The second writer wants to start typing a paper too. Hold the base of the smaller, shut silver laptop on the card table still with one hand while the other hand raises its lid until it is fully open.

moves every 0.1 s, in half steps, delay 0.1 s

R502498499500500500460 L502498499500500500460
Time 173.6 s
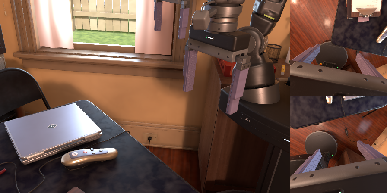C527 R522557484500600500439500579110e606484474 L536567382500600500439500579110e620489388

R492508507499500503460 L493508511499502503460
R474526518498500505460 L481522530498508507460
R455542529496500506500 L467536550498514513500
R441554536493500509500 L455546565498516518460
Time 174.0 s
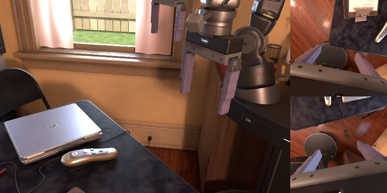C527 R517563487498600498439500579100e601483477 L531572388495600499444498583093e618490390

R433562539491500512460 L451550571496518518460
R431562539492500513460 L451552571496518518460
R431562539493502515460 L451552571497518520460
R433562539493502515460 L451552572497518520460
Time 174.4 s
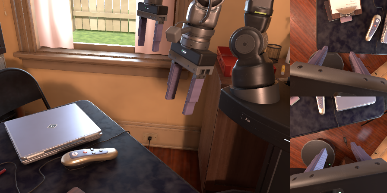C527 R501577496490599491440501580064e587483486 L520584404481598498457494590057e613492396

R433562539491500516460 L451552571497518520467
R431562537491500516460 L449554571497520520500
R431560537489502517460 L449552571497520520500
R432560535490502519463 L450552569497518520500
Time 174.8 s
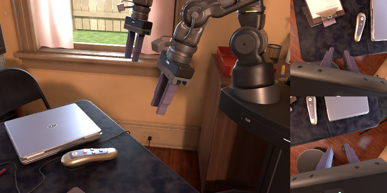C527 R485591505480596483440501580028e572487496 L508596420468595498471492595024e606497404

R432562535488502521500 L450554569497518520500
R432562535487500522500 L450554569498520520500
R430562536487500522500 L451554571498520520500
R431562533487502524500e444554556 L450554569497518520500
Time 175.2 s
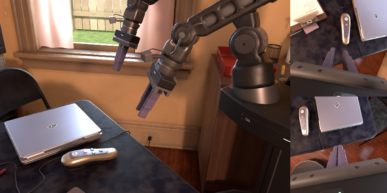C527 R470606512466591474440501580000e558496506 L497608435455589502486491599024e598505413

R431562533485502524500 L449556567497518520500
R431562533483502525500 L449556567497520520500
R430562529482502528500 L451558566497520520500
R431562527480502528500 L451560564497518520500
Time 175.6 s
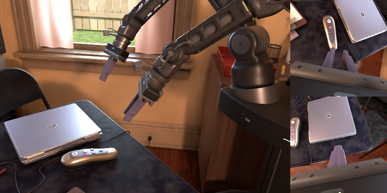C527 R454621519451579464440500580000e548511520 L485622450444582506502493600024e591518424

R433564526480502528500 L450562562497518520500
R433566522481502530500 L451564560497520520500
R440562517482504528500 L457560551498518518500
R451554511485504524500 L463554541498516518500
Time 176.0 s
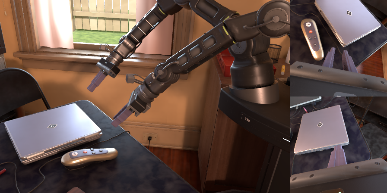C527 R440636524437563454441501581000e542537533 L474636463435575513516497599024e585536432

R465542502488502521500 L473544526499512515500
R476532498491502516500 L482536515500508511500
R486518496 L489520506500506506500
L496506501
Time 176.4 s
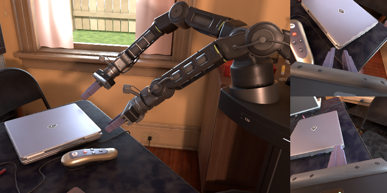C527 R434644524431552450442500581000e541552536 L470645468430570517523500597024e583547434

R501496497499500503500
hold
hold
hold
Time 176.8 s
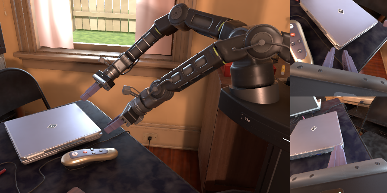C527 R434644524430551450442500581000e541553537 L469645468430570517523499597024e583548434

hold
R504494499 L503496497
hold
L504496499
R501498497
hold
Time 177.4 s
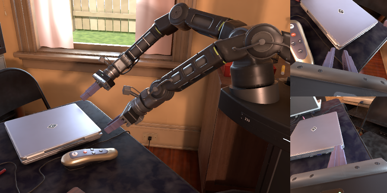C527 R434644524430551450442500581000e541552537 L470644467430570517523499597024e583547434

R501502497499500503500 L500502500
R497522497491500512500 L490520501
R490540495485500522500 L482536504
R489544493482502526500 L482540504
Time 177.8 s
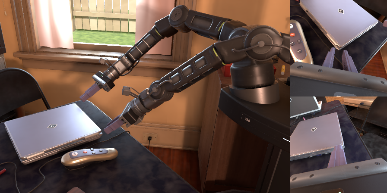C527 R433647523428545448441500581000e542563537 L468648468430570517523500597024e581554433

R491536493482502526500 L486530503
R490522491487502522500 L490520501
R490510489492500513500 L491510503
R490500489496500506500 L490504501
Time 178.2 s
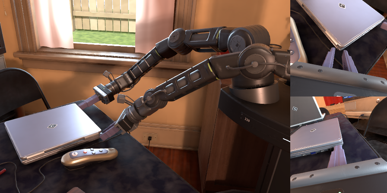C527 R430655521421526444442500581000e541582533 L464654469430570517523500597024e580564431

R490498491 L490500501
R493496492
R494492494
R495488493
